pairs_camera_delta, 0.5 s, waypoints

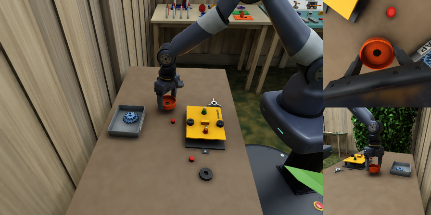R 25 -26 929, 2 77 64, -65 49 -57, 78. Base. Camera 617, -2 -77 -64

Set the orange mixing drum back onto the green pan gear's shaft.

position x=+133 y=-8 z=-104 rotation rx=+0.0 ry=+0.0 rz=-0.1 grip=-5 | base forward=+0 left=+0 turn_left=+0.0
